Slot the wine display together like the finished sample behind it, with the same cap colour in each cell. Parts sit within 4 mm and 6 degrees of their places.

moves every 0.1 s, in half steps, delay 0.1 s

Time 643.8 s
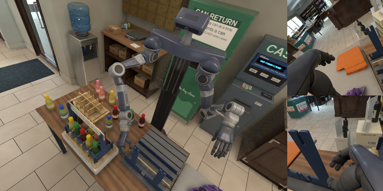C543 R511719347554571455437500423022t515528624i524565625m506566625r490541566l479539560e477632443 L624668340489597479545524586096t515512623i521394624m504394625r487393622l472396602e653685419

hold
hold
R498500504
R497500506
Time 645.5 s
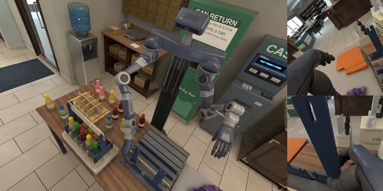C543 R519731340554571455436500423022t515528624i524565625m506566625r490541566l479539560e487644437 L624668340489597479545524586096t515512623i521394624m504394625r487393622l472396602e653685419

hold
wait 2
Rt500505500i499497500m500497500
Ri499496500m500496500
Rt500505500m500496500
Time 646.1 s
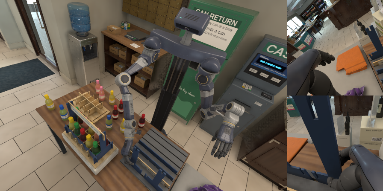C543 R519732340554571455436500423019t515530625i524564625m506565625r490541566l479539560e488645437 L624668340489597479545524586096t515512623i521394624m504394625r487393622l472396602e653685419

Rt500505500i500496500m500496500
Rt500505500i500496500m500496500
Rt500505500m500496500
Rt500505500i500496500m500496500
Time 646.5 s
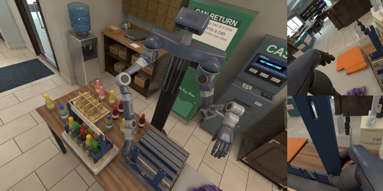C543 R519732340554571455436500423008t515536625i523559625m506560625r490541566l479539560e488645437 L624668340489597479545524586096t515512623i521394624m504394625r487393622l472396602e653685419

Rt500505500i500496500m500496500
R502498504i500496500m500496500
Rt500504499i500499500m500499500
Rt501509496i499498498m500497498r500500498l500500498
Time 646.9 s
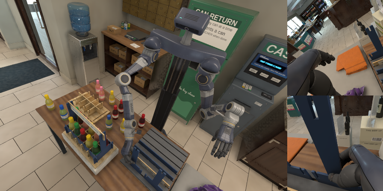C543 R519732340554571455436500423003t515538625i524557626m506557626r490541566l479539560e488645437 L624668340489597479545524586096t515512623i521394624m504394625r487393622l472396602e653685419

Rt502515494i499495498m500495497r500500497
Ri499494497m500494496l501500497
Rt501514495i499493498m499493497r500500497l501501497
Rr500500497
R500490502l500500498
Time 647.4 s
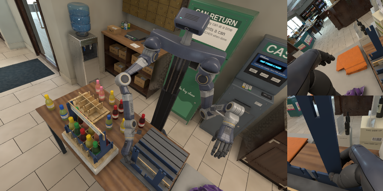C543 R519732340554571455436500423001t515540624i524557625m507557625r490540563l479539557e488645437 L624668340489597479545524586096t515512623i521394624m504394625r487393622l472396602e653685419

R500478502r500500497l500500498
R498458502
R500444504r500501497l500501498
R500446504
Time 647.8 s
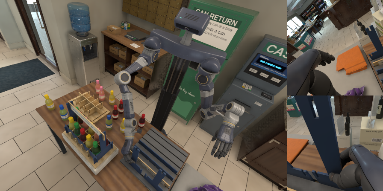C543 R520729340554571455436500423001t515540624i524556625m506556625r490540560l479540554e487639436 L624668340489597479545524586096t515512623i521394624m504394625r487393622l472396602e653685419

R500456504
R500474504r499501498l500501498
hold
hold
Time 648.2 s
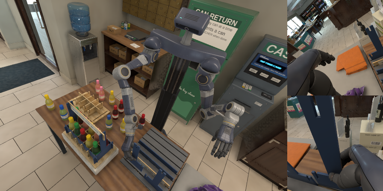C543 R519718340554571455436500423001t515540624i524556625m506556625r490541557l479541552e485629434 L624668340489597479545524586096t515512623i521394624m504394625r487393622l472396602e653685419

hold
R488492515498504498500
R477482530498508498500
R463474542498510498500e478456514
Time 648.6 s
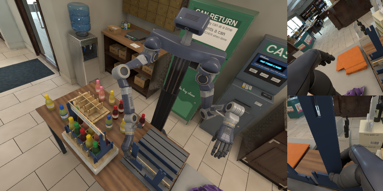C543 R518717342554570454434501424001t515540624i524556625m506557625r490542556l478541551e484629435 L624668340489597479545524586096t515512623i521394624m504394625r487393622l472396602e653685419

R454470554500514498500e481444512
R447466563500516498500e480438518
R443462567498518496500e475442528
R441462568498518496500e465454543
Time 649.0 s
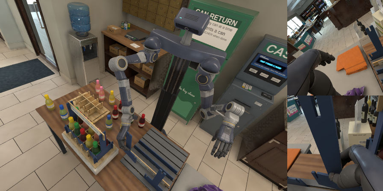C543 R509711351550570449428501431001t515540624i524556625m506556625r490542556l478541551e479617439 L624668340489597479545524586096t515512623i521394624m504394625r487393622l472396602e653685419

R441464570498518496500e458464556
R442464570498516496500e462466558
R445464567498516496500
R447466561498516496500
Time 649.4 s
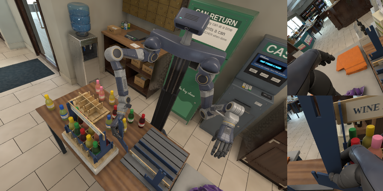C543 R494702368544567440418503443001t515540624i524556625m506556625r490542556l478541551e471607450 L624668340489597479545524586096t515512623i521394624m504394625r487393622l472396602e653685419

R454468556498514498500
R467476543498512498500
R479484528500508498500
R491492513
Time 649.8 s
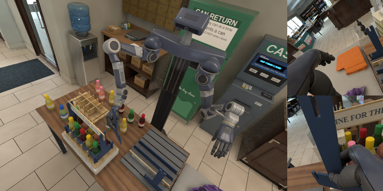C543 R485697378539566436413504451001t515540624i524556625m506556625r490542556l478541551e466601461 L624668340489597479545524586096t515512623i521394624m504394625r487393622l472396602e653685419

hold
hold
R500498502
hold
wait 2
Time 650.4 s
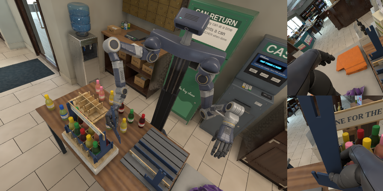C543 R483696379538566436412504452001t515540624i524556625m506556625r490542556l478541551e465600463 L624668340489597479545524586096t515512623i521394624m504394625r487393622l472396602e653685419

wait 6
Rt502513495i498493497r500501500
hold
hold
hold
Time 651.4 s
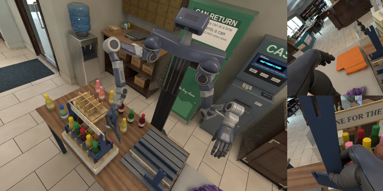C543 R483696379538566436412504452001t515540624i523556625m506556625r490542556l478541551e465600463 L624668340489597479545524586096t515512623i521394624m504394625r487393622l472396602e653685419

hold
hold
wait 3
R504498500
R510498497498496500500
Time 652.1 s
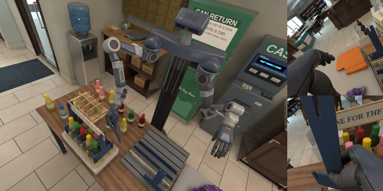C543 R483696379538566436412504452001t515540624i523556625m506556625r490543556l478541551e465600463 L624668340489597479545524586096t515512623i521394624m504394625r487393622l472396602e653685419

R517498494498490500500
R521496492500486500500
R527494489500484500500e496508504
R533494487500480500500e493512507
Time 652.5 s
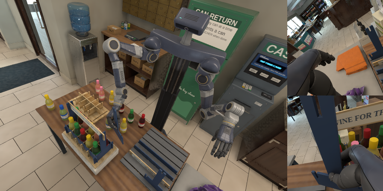C543 R488695377544566439416504445001t515540624i523556625m506556625r490543556l478541551e465601463 L624668340489597479545524586096t515512623i521394624m504394625r487393622l472396602e653685419

R535492488500478500500e493514509
R536490486500478500500e493514509
R538490486500476498500
R540488486500474498500
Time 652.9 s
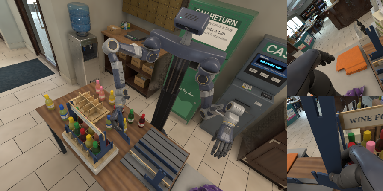C543 R496694374553566447427505432001t515540624i523556625m506556625r490543556l478541551e464603464 L624668340489597479545524586096t515512623i521394624m504394625r487393622l472396602e653685419

R540486486500472500500
R538486486500472500500
R533486487500472500500
R531484487500474500500
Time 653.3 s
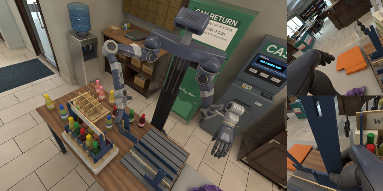C543 R505691371564566460443505418001t515540624i523556625m506556625r490543556l478541551e462608467 L624668340489597479545524586096t515512623i521394624m504394625r487393622l472396602e653685419

R531484489500474498500
R527484489498476498500
R523484488498476500500e496572516
R521482488500476500500e501574512
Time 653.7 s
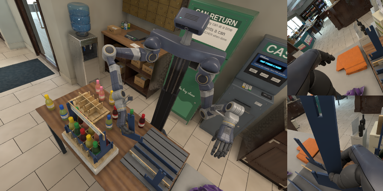C543 R512688368571565473460505408001t515540624i523556625m506556625r490543556l478541551e460618470 L624668340489597479545524586096t515512623i521394624m504394625r487393622l472396602e653685419

R517482488500478500500e505572507
R520476484500476500500e513568493
R521462476500474498500t501512496m500493496e519552474
R520438466502474498500e521524454
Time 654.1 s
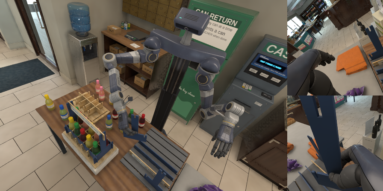C543 R516683364574565487478506403001t515540624i523556625m506556625r490543556l478541551e461633471 L624668340489597479545524586096t515512623i521394624m504394625r487393622l472396602e653685419

R515424469502480498500e518514458
R502428482500490500500e517526474
R486440497500496500500e517540488
R471450507502500498500e519546494
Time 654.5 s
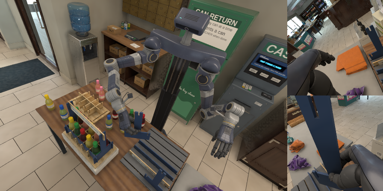C543 R518670359576565497490507401001t515539624i523556625m506556624r490543556l478541551e465639464 L624668340489597479545524586096t515512623i521394624m504394625r487393622l472396602e653685419

R456460514502504498500e520550500
R443470522500506498500e519552508
R433478529500508498500e523554510
R424484536502510500500e525552509
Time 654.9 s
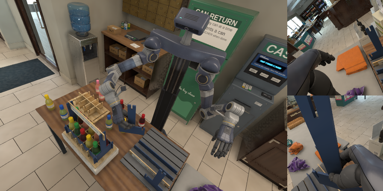C543 R506661362577564495487508401001t515539624i523556625m506556624r490543556l478541551e469650465 L624668340489597479545524586096t515512623i521394624m504394625r487393622l472396602e653685419

R419484540502512500500e525546507
R418482538500516500500e524538500
R414476535500520500500e523528494
R412470533502524500500e519516488
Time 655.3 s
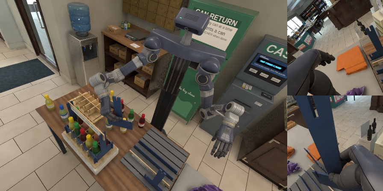C543 R488657370576564487476509403001t515539624i523556625m506556624r490543556l478541551e475661467 L624668340489597479545524586096t515512623i521394624m504394625r487393622l472396602e653685419

R412464531502526500500e514508481
R414460531500528500500e512502477
R414458535500532500500e511498475
R414462539500534500500e511496475
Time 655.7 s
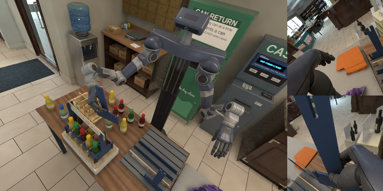C543 R470651375573564474458511410001t515539624i523556625m506556624r490543556l478541551e478664464 L624668340489597479545524586096t515512623i521394624m504394625r487393622l472396602e653685419

R417468544500534500500e511494473
R419474548500536500500e513494473
R424482553500536500500e513496473
R428492557500536500500e515500475
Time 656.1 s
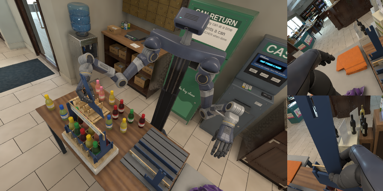C543 R448645385562563454433512427001t515539624i523556625m506556624r490543556l478541551e481663459 L624668340489597479545524586096t515512623i521394624m504394625r487393622l472396602e653685419

R431500561500536500500e516500478
R437508568500536500500e518502478
R440512574500534502500e518502480
R443514581500534502500e514498481
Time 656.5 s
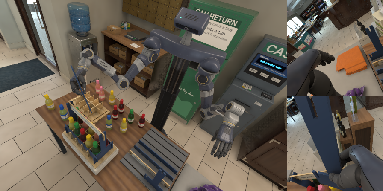C543 R432647399548562438416514448001t515539624i523556625m506556624r490543556l478541551e485664454 L624668340489597479545524586096t515512623i521394624m504394625r487393622l472396602e653685419

R445514587502534500500e510496485
R450514593502534500500e505494488
R454510600500534502500e501492490
R461512603500532502500e499490490
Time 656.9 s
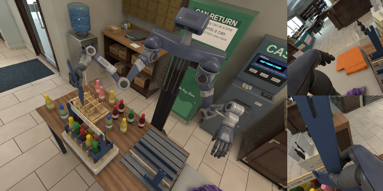C543 R420651419531562428405515472001t515539624i523556625m506556624r490543556l478541551e488664451 L624668340489597479545524586096t515512623i521394624m504394625r487393622l472396602e653685419

R467512601500530502500e497488492
R476514596500530502500e495488491
R485516591502528502500e497490494
R492518582502524500500e496492496
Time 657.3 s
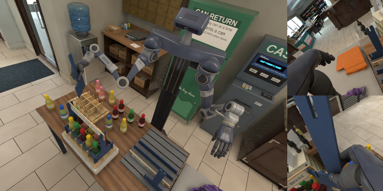C543 R413656440514562422401515495001t515539624i523556625m506556624r490543556l478541551e487662449 L624668340489597479545524586096t515512623i521394624m504394625r487393622l472396602e653685419

R498518574500520500500e497490494
R503520567500518500500e499492494
R506518557500516500500e501494494
R507518547500514500500e503496494
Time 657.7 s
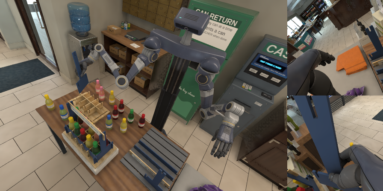C543 R412660456502562421402515510001t515539624i523556625m506556624r490543556l478541551e487660448 L624668340489597479545524586096t515512623i521394624m504394625r487393622l472396602e653685419

R508516539502512500500e503498494
R509514531502510500500t501514495m500495497e503498494
R509512525500506500500e503496494
R508510521500506500500e502496496
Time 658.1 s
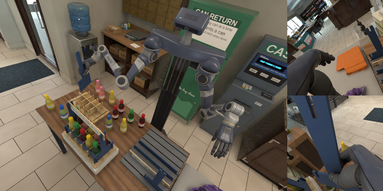C543 R413664464495562422403515518001t515540624i523556625m506556624r490543556l478541551e487660447 L624668340489597479545524586096t515512623i521394624m504394625r487393622l472396602e653685419

R506506517e502498496
R505504511500502500500e500500498
R503500506
hold
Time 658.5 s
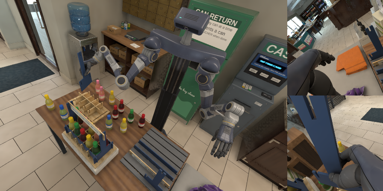C543 R414666466493562422403515521001t514540624i523556625m506556624r490543556l478541551e487659447 L624668340489597479545524586096t515512623i521394624m504394625r487393622l472396602e653685419

R502498502
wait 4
R504500502
hold
hold
R486498515500506498500
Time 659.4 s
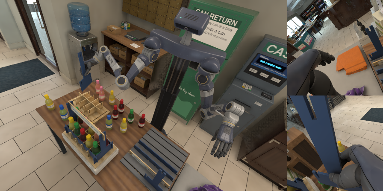C543 R414666467493562422403515521001t514540624i523556625m506556624r490543556l478541551e487659447 L624668340489597479545524586096t515512623i521394624m504394625r487393622l472396602e653685419

R467498531498512498500
R447498547496516496500
R432500559497522494500
R423504566496526496500
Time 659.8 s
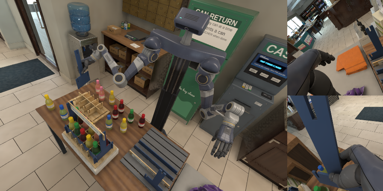C543 R405666474487561422406519530001t514540624i523556625m506556624r490543556l478541551e483657450 L624668340489597479545524586096t515512623i521394624m504394625r487393622l472396602e653685419

R423514568496526496500e460476536
R427528565498526496500e466480535
R432546559499526494500
R445568549498522496500
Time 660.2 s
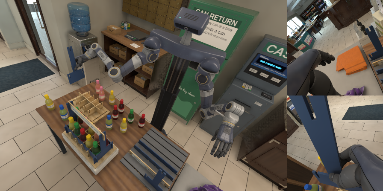C543 R389669487476560424413523544001t514540624i523556625m506557624r490543556l478541551e473652458 L623668340489597479545524586096t515512623i521394624m504394625r487393622l472396602e653685419

R458586538498518498500
R475598526498516498500
R489604513498512498500
R497608506t503513495i500494498
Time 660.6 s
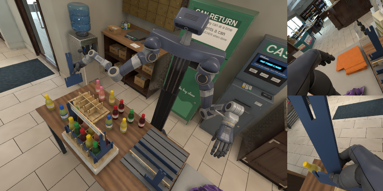C543 R378688495468560426421526555001t514540624i523556625m506557624r490543556l478541551e472656466 L623668340489597479545524586096t515512623i521394624m504394625r487393622l472396602e653685419

R502608500500506500500e517530514
R504604500e515526514
R506594501500504500500e512526517
R506574501e508520517
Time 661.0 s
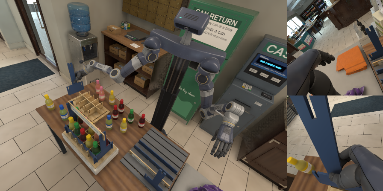C543 R377714496466559427424527558001t515540624i524556625m506557624r490543556l478541551e475663470 L624668340489597479545524586096t515512623i521394624m504394625r487393622l472396602e653685419

R504548500
R502522500502502500500
hold
R504498500
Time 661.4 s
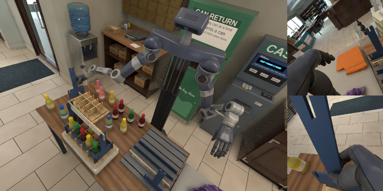C543 R378723496465560428424527559001t515540624i524556625m506557624r490543556l478541551e476666473 L623668340489597479545524586096t515512623i521394624m504394625r487393622l472396602e653685419

hold
hold
hold
R506508499498502500500
R508516497
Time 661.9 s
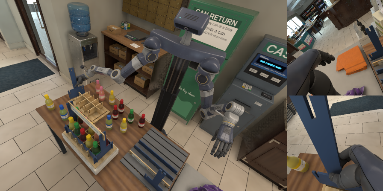C543 R378723496465560428424527560001t515540624i524556625m506557624r490543556l478541551e476666473 L623668340489597479545524586096t515512623i521394624m504394625r487393622l472396602e653685419

R508516497
R506512499500500498500
R502508502
R497504506
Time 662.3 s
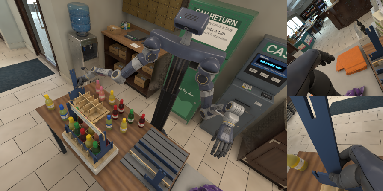C543 R379727495465560428425528560001t515540624i524556625m506557624r490543556l478541551e477667473 L623668340489597479545524586096t515512623i521394624m504394625r487393622l472396602e653685419

R497502506502500502500
R500500502502500504500
R506498499503502506500
R511496495507502509500
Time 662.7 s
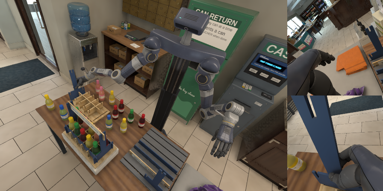C543 R378728496464560428425527560001t515540624i524556625m506557624r490543556l478541551e477667474 L623668340489597479545524586096t515512623i521394624m504394625r487393622l472396602e653685419

R515498493507502509500
R515498493507502509500
R513498493507500509500
R513498493507500509500
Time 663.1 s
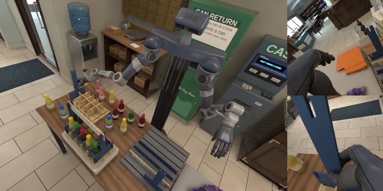C543 R380728494459561432425519563001t515540624i524556625m506557624r490543556l478541551e482670469 L624668340489597479545524586096t515512623i521394624m504394625r487393622l472396602e653685419

R513498495507502509500
R513498495507502511500
R511498493507500509500
R511498495505500507500
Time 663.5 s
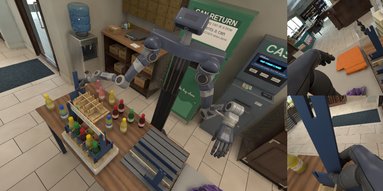C543 R382728493454562436424510564001t515540624i524556625m506557624r490543556l478541551e487673466 L624668340489597479545524586096t515512623i521394624m504394625r487393622l472396602e653685419

hold
R504500500502500502500
hold
Rt502513496i498493497m499494498
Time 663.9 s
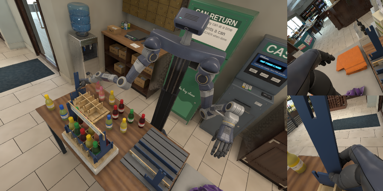C543 R384728492452562438424505565001t515540624i524556625m506557624r490543556l478541551e490675465 L624668340489597479545524586096t515512623i521394624m504394625r487393622l472396602e653685419

hold
R506498503502500502500
R510498503504500502500
R512498503506500501500
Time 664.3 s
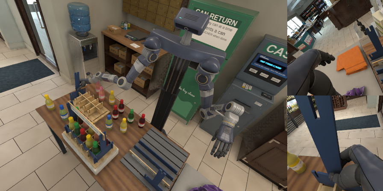C543 R384728492451562439424504565001t515540624i524556625m506557625r490543556l478541551e490675465 L624668340489597479545524586096t515512623i521394624m504394625r487393622l472396602e653685419

R510500501506500501500
R504504498506500499500
R498504496506500497500
R497504494506500497500
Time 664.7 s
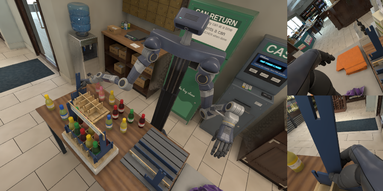C543 R385729492451565442424501565001t515540624i524556625m506557625r490543556l478541551e492676464 L624668340489597479545524586096t515512623i521394624m504394625r487393622l472396602e653685419

R498506496
R499508494504500498500
R500508496506500499500
R501508494
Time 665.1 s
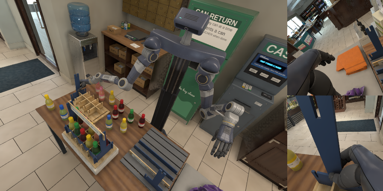C543 R384730491452568445424500565001t515540624i524556625m506557625r490543556l478541551e492676463 L624668340489597479545524586096t515512623i521394624m504394625r487393622l472396602e653685419

hold
R500508498
hold
hold
R502500502498500500500e494494497
